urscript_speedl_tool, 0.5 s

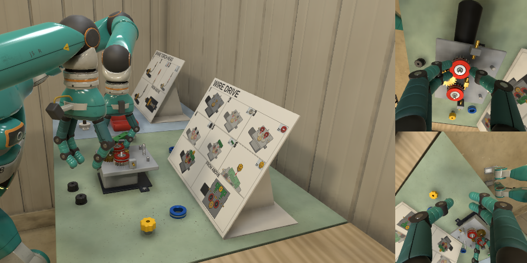R -207 277 592, -1 100 -1, -96 0 29, 28, tips 0 -23 146, 12 22 147, -12 22 147. L -207 346 851, -2 100 1, 86 2 51, 30, tips 0 24 146, 12 -24 147, -12 -23 147. Base. Camera 444, 1 33 94, 100 -4 0

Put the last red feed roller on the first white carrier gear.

speedl(in_tool([0.000, 0.000, 0.000, 0.00, 0.00, 0.00]), a=5) # right
rq_move(197) # right
set_thumb([0.000, 0.000, 0.000]) # right
set_index([0.000, 0.000, 0.000]) # right
set_middle([0.000, 0.000, 0.000]) # right
speedl(in_tool([0.000, -0.001, -0.018, 0.00, 0.00, 0.02]), a=5) # left
rq_move(184) # left
set_thumb([0.000, 0.029, 0.008]) # left
set_index([0.000, -0.028, 0.006]) # left
set_middle([0.000, -0.024, 0.005]) # left
set_base([0.000, 0.000, 0.000])
